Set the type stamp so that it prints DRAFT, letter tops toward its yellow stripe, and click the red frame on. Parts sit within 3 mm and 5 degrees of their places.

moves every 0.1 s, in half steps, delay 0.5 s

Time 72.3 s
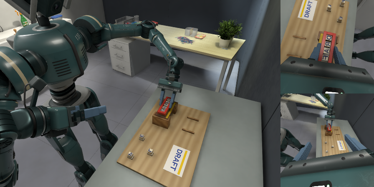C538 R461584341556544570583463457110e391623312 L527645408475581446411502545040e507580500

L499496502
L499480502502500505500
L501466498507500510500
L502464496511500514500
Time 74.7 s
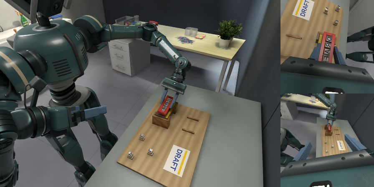C538 R461584341556544570583463457110e391623312 L528644408460575447412485546040e509582496

L500502500491500491500
hold
L502502496
L501502494502500501500
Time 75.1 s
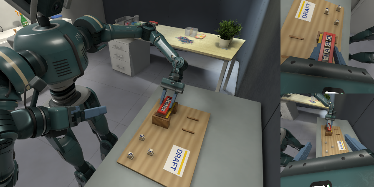C538 R461584341556544570583463457110e391623312 L527644409468574441411499546040e507583501

L500504496505500504500
L502508501506500507500
L501512503506500505500
L501516503505500503500
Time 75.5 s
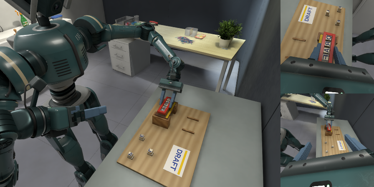C538 R461584341556544570583463457110e391623312 L527645408471573438411504546040e506583503

L499518502
hold
hold
L499500502
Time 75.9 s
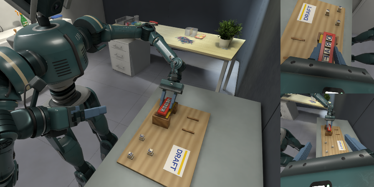C538 R461584341556544570583463457110e391623312 L527645408468573440411500546040e507584501

L501482503504500500500
L500468500508500506500
L501466498513500515500
L501476498513500515500
L501488498508500510500
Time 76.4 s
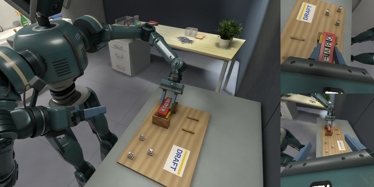C538 R461585341556544570583463457110e391623312 L527645408468574440411498546040e507584501

L500494500
hold
hold
hold
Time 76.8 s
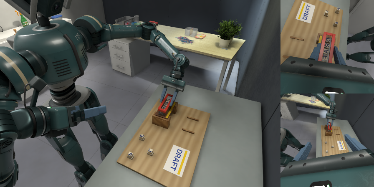C538 R461584341556544570583463457110e391623312 L528639408462575446412488546040e508581497

L500510500501500503500e503496493
L500518500e501504494
L501518498499502502500e502506492
L500514500e499508497
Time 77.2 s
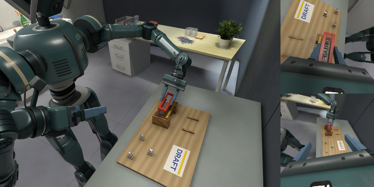C538 R461584341556544570583463457110e391623312 L528638408461575447412486545040e509580497

L500512500e502504496
L500510500e501504498
L500506500
L499502502
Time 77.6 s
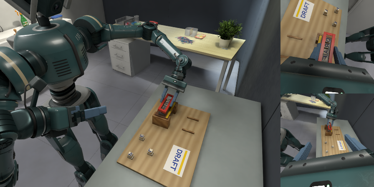C538 R461584341556544570583463457110e391623312 L528641408459575448413484546040e509581495

L498502504
L497502505497500497500
L498502504492500490500
L501504503484500482500
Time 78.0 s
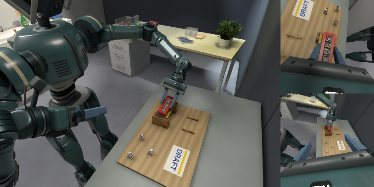C538 R461584341556544570583463457110e391623312 L528643408459575448413484546040e509582495

L499504502482500483500
L497504501486500487500
L500502500493500492500
L501502498497500497500
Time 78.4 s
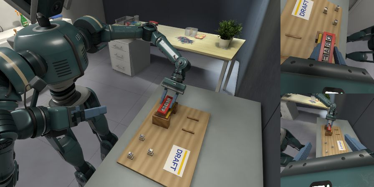C538 R461584341556544570583463457110e391623312 L527644408462575446412489547040e508582497

L502502496
L500502496
L501504498503500503500
L500508500506500507500
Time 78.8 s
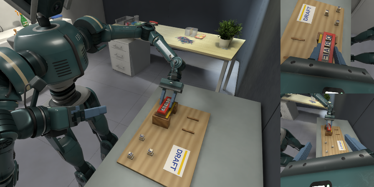C538 R461584341556544570583463457110e391623312 L527645409469573438412503547040e506583503

L500512500506500505500
L500518500505500504500
hold
L499518502
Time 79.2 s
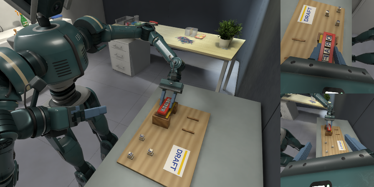C538 R461584341556544570583463457110e391623312 L527645408469573439412502547040e506584502

hold
hold
L499500502
L499482502504500502500
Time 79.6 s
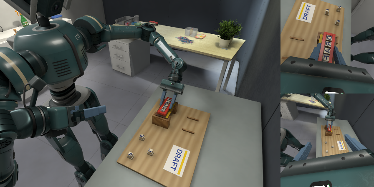C538 R461584341556544570583463457110e391623312 L527646408467573441412498547040e507584500

L501466498507500508500
L502464496511500514500
L500476496511500514500
L501488498508500510500
L500496500
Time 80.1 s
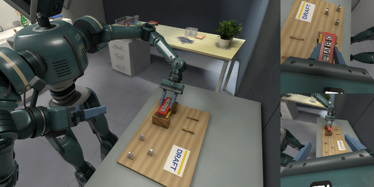C538 R461585341556544570583463457110e391623312 L527644408466574442412497547040e507583500

hold
hold
hold
L502510501500498500500
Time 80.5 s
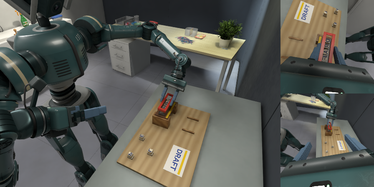C538 R461584341556544570583463457110e391623312 L528639408459574447413485546040e509580496

L500518500
L500520500
L500516500501498498500
L500512500
L500510500
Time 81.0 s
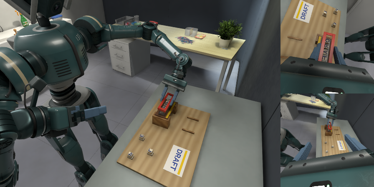C538 R461584341556544570583463457110e391623312 L527639407459574447413485546040e509581496

L500508500
L499504502
L498502504498500499500
L499502506496500498500
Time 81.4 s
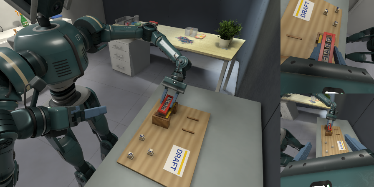C538 R461584341556544570583463457110e391623312 L528643408460575447412485545040e509582496

L499502506492500490500e493498521
L499502502484500482500
L497504501484500482500
L498504499487500485500
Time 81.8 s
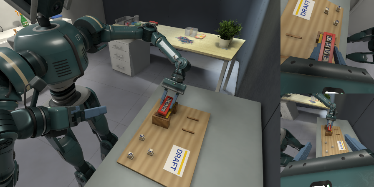C538 R461584341556544570583463457110e391623312 L527644408461575447412485545040e508583496

L500502500491500491500
L500502500
L499502497
L501502494502500501500
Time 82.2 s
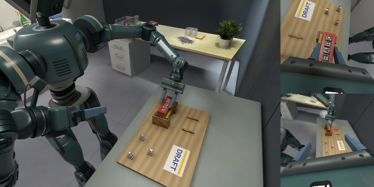C538 R461584341556544570583463457110e391623312 L527645409467574441411497545040e506583502

L502506496505500504500
L501508498506500507500
L500512500506500505500
L499514502
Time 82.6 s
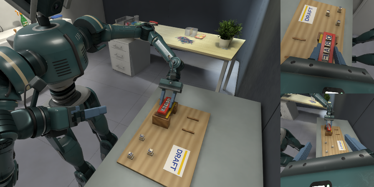C538 R461584341556544570583463457110e391623312 L527645409471572437411504545040e505584504

L499510502502500501500
hold
hold
L500512500
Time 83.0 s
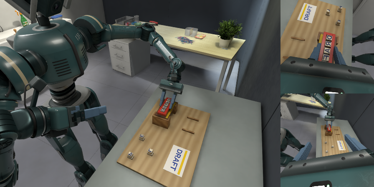C538 R461584341556544570583463457110e391623312 L527647408469573439411500545040e507584501

L500520500
L498528499504500500500
L498536499
L497542497
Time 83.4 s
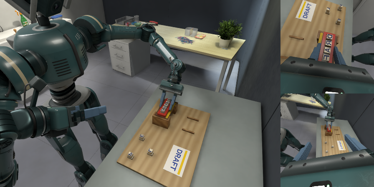C538 R461584341556544570583463457110e391623312 L527648408468573440411499545040e507585501

L497548497505500498500
hold
hold
hold
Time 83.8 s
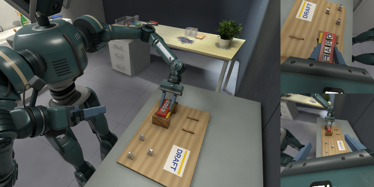C538 R461584341556544570583463457110e391623312 L527648408468573440411499545040e507585500

L499538497
L498528499504500500500e503500495
L498516499e501496498
L500506500504500502500e500496500
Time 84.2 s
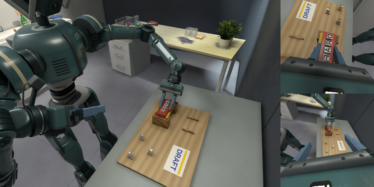C538 R460584341556544570582463457110e391623312 L527648408469573439411499545040e507585500

L500498500e501494498
L500494500e503490497
L500494500e503490497
L500494500e500498500
hold
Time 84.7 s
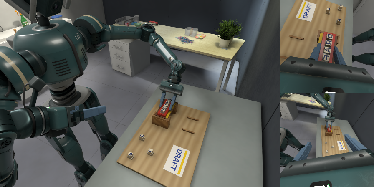C538 R461584341556544570583463457110e391623312 L527648408469573439411499545040e507585501

hold
hold
hold
L500502500
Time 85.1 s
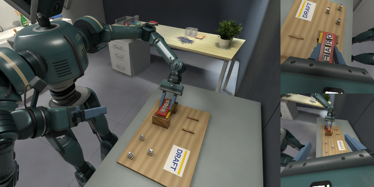C538 R461584341556544570583463457110e391623311 L527648408468574441411498545040e507584500

L500506500500500500519
L500506500
hold
hold
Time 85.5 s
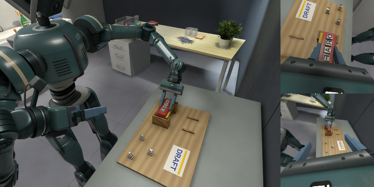C538 R461584341556544570583463457110e391623312 L527647408468574441411498545040e507584500

L499498502
L499484502
L503464503
L506438507498500499500
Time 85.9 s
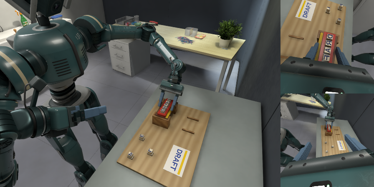C538 R461584341556544570583463457110e391623312 L527648408468574441411498545059e507584500

L507420514497500501515
L512414526495500502500
L521422540492500503527
L528452550489500504500
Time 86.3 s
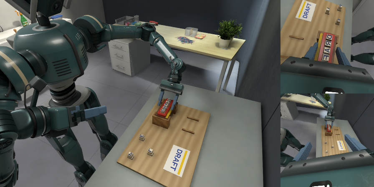C538 R461584341556544570583463457110e391623312 L528644408468574441411498545059e507582501

L529482553487500505517
L522498543489500506500
L515500529492502503500
L507502514
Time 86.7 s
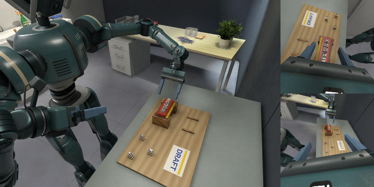C538 R461584341556544570583463457110e391623312 L530627414468571438411499545083e504577508

hold
L500500500
hold
hold
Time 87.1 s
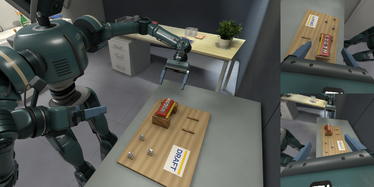C538 R461584341556544570583463457110e391623312 L535624423465565432411500546100e502579512

hold
hold
hold
hold
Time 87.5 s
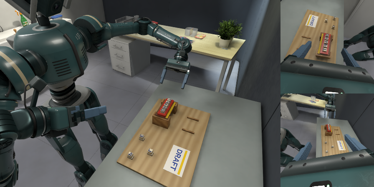C538 R461584341556544570583463457110e391623312 L535624424465565432411500546100e501579513

hold
hold
hold
hold
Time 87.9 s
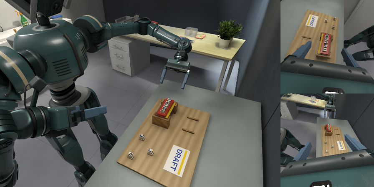C538 R461584341556544570583463457110e391623312 L535624424465565432411500546100e502579513

done
